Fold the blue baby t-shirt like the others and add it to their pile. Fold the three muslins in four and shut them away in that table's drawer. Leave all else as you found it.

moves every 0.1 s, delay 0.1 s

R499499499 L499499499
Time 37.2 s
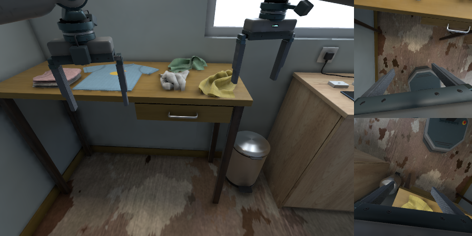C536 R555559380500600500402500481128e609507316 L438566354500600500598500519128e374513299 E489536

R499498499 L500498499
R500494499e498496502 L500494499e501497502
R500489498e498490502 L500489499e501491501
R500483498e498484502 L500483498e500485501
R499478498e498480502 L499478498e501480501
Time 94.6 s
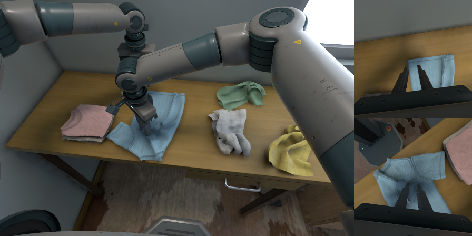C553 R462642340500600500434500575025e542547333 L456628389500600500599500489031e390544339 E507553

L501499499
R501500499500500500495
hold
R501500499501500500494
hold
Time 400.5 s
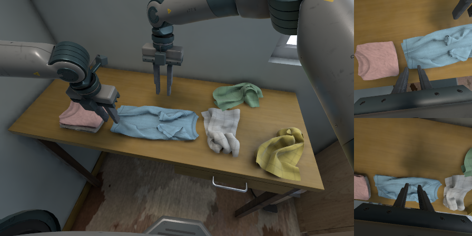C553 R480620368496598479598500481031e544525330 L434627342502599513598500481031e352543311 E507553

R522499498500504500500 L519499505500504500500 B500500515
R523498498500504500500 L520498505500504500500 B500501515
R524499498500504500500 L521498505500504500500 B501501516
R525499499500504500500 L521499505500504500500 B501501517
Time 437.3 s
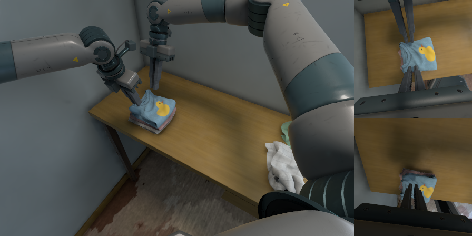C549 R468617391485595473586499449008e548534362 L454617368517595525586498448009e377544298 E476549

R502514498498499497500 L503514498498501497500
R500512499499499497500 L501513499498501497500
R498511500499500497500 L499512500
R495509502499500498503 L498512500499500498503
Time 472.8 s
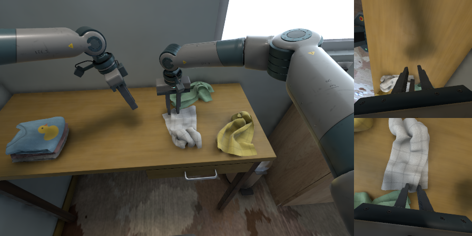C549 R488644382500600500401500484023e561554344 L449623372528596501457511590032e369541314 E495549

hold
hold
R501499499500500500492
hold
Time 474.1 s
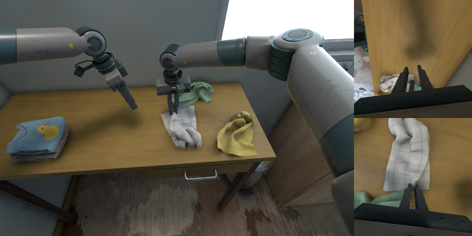C549 R488644382499600500401499484012e562554344 L449623372528596501457511590032e369541314 E495549

R501499499500500500494
R501499499500500500494
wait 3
R501494499500500501500
R502488498500501502500
R504480498500502504500
R506476498499503506500
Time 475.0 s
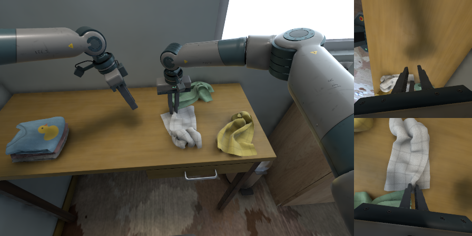C549 R488643381499600500401499484012e563553344 L449623372528596501457511590032e369541314 E495549

R509474498499503507500
R510475498499502507500e523491496
R512476498499502507500e525492495
R515477497499502507500e527493494
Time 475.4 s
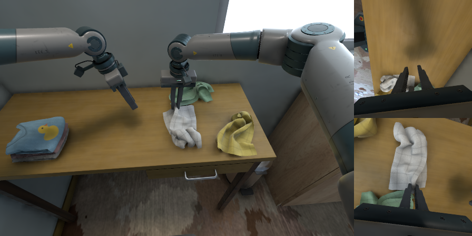C549 R490635381491600500401491488012e570550343 L449623372528596501457511590032e369541314 E495549

R517477497499502508500e529494493
R520478498499502508500
R522479498499502508500
R523481498499502507500
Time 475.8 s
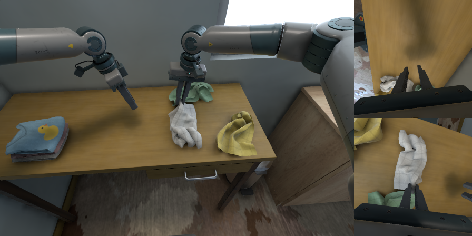C549 R495627381482598499402482490012e581546340 L449623372528596501457511590032e369541314 E495549

R521484498499502506500
R518488498499501505500
R511493498
hold
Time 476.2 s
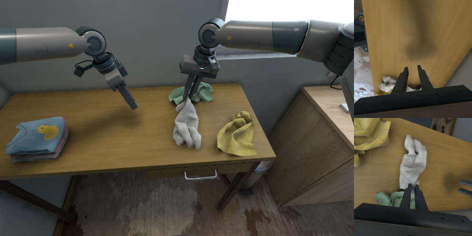C549 R503621380475597499404475493011e592546336 L449623372528596501457511590032e369541314 E495549

R502498499
hold
hold
hold
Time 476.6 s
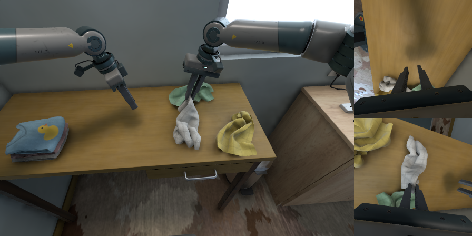C549 R504621380474596498404474493011e593546336 L449623372528596501457511590032e369541314 E495549

R500499499
R496499499 L502499499
R489500498500500501500 L504500500501501499500
R481502497500500503500 L508501501501503498500
R475506497500500504500 L511503502502505497500
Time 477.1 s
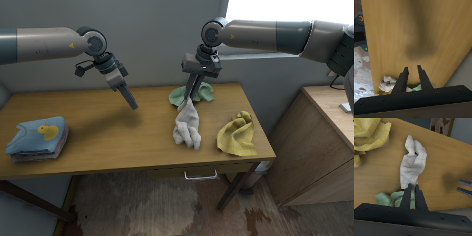C549 R502621380473596498404473493011e592546336 L449623372528596502458511590032e369541314 E495549

R475509497500500505500 L515503502502505497500
R479512497500500506500 L517504503502505497500
R486516498500500506500 L519504503502505497500
R493521499500500506500 L521504503502506498500
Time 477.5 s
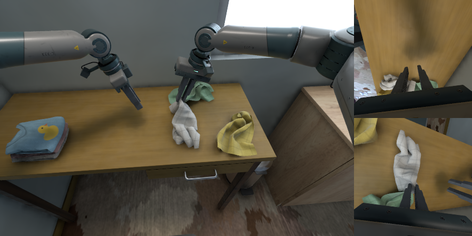C549 R494624380468595498406468493011e589550338 L454625374531595502464510593032e371543316 E495549

R498524500500500505500 L521504503503506498500e513505509
R501525501500500504500 L521504503503505497500
R505525501500500503500 L521504503502505497500
R511524501500500503500 L520504503502505497500
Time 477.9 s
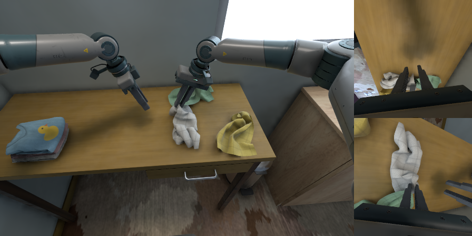C549 R493633380462593497408462493011e590557337 L461627375534594502470509595032e374545318 E495549

R515520502500500503500 L518503503502505498500
R516515502 L516503502502504498500
R513509501 L512502501
R507504499500500501500 L506500500501501499500
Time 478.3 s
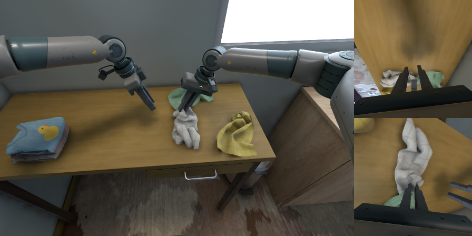C549 R498640381460591497409459493011e593562335 L467628376537593502476508597032e378548321 E495549

R503501499
L500499499
hold
hold
R500499499
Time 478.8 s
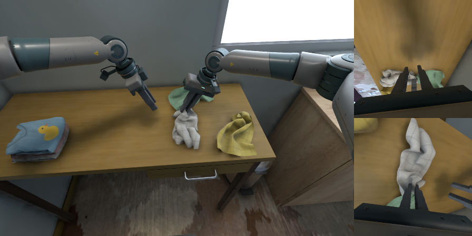C549 R499641381459591497409459493011e595563334 L468628376537593502476507597032e379548321 E495549

R500499499500500500510
R499498499500500500504
R498497499500500500509
R498496499
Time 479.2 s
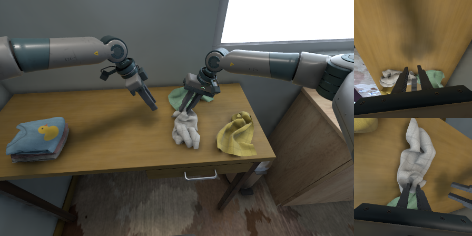C549 R499641381459591497409459493016e595563334 L468628376537593502476507597032e379548321 E495549

R498495499 L501499499
R500489499 L504499499
R503482499 L509500499501501501504
R509475499e504485500 L514502499501502502500
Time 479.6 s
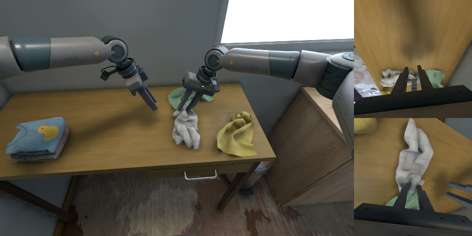C549 R498639381459591497409459493030e595563335 L469629376537593502476507597033e379548321 E495549

R513471499500501500503 L519503499501503503500
R517470499498503500500 L521503500501503505500
R519471498497507501500 L522503500501503506500
R523473497495509501500 L521504500501503506500
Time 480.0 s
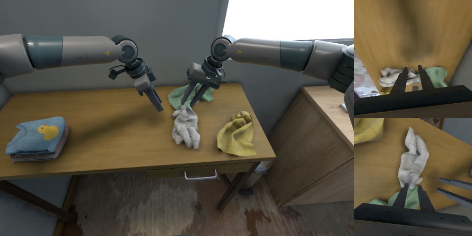C549 R503629381459591497409459496033e598557333 L475629377533594502479505598036e385548324 E495549

R527475495495511501503 L520505499500503507504
R530477493494511501500 L520506499500503507500e533495512
R532479492495511501500 L520505499500502507500
R530484492495509501500 L518504499501502506500
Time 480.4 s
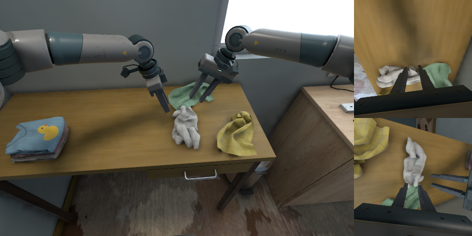C549 R512621380457590497410458510036e606553329 L482632377526597501483504598036e395546329 E495549

R525488492496508501500 L514504499
R516493495 L508502499501501503500
hold
hold
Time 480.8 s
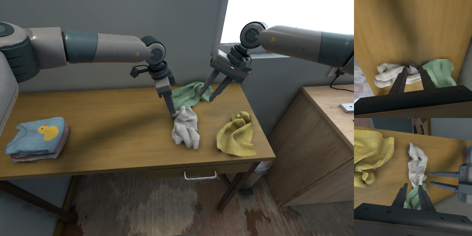C549 R520618378456590497412457519036e614551324 L487633377521598501484502599040e402545331 E495549

hold
hold
hold
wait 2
R498499499
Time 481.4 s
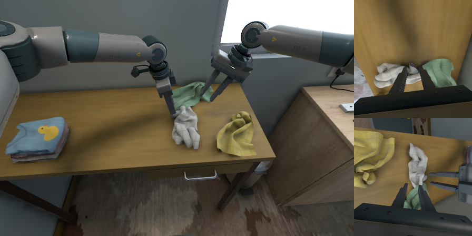C549 R520618378456590497412457519036e614551324 L487633377520598501484502599040e403545331 E495549

L498499499
hold
hold
hold
R499498498 L501505499500501503500
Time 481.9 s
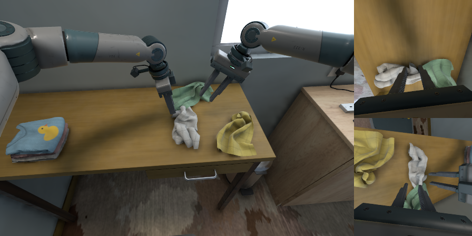C549 R520618378456590497412457519036e614551324 L487633377521598501484502599040e403545331 E495549

L503510500500503506500
L505515501500504509500
L505515501500504510500
L503510501500503507500
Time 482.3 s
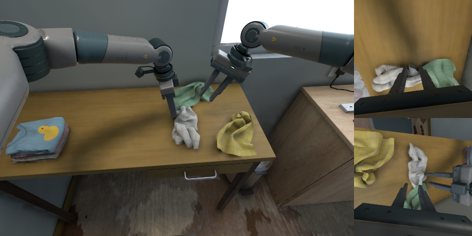C549 R520617378456590497412457519036e614551324 L488637377514599500487501599040e408546333 E495549

R499499499 L501504500
hold
hold
hold
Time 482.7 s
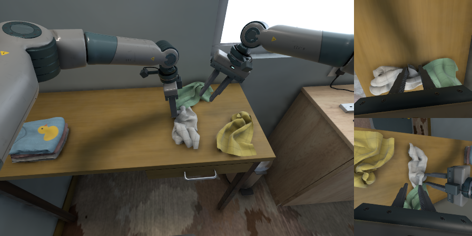C549 R520617378456590497412457519036e614551324 L488639378509600500489501599040e413546334 E495549

hold
L500502499
L500504499
L500507498
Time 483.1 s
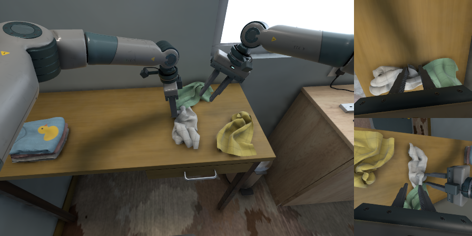C549 R520618378456590497412457519036e614551324 L489639378509600500489501599040e413546334 E495549

L499508498
L499509498
L499510499
L500509499
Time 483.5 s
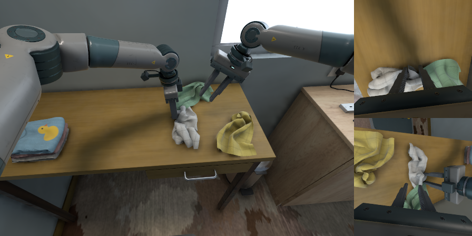C549 R520618378456590497412457519036e614551324 L489643378509600500489501599040e414548334 E495549

L500507499
L500504499
hold
L499500499
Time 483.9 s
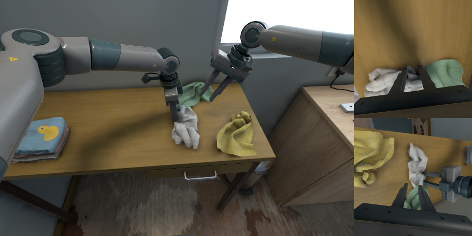C549 R520617378456590497412457519036e614551324 L489645378509600500489501599040e414550334 E495549

L499500499500500500495
hold
hold
hold
L499500499500500500494
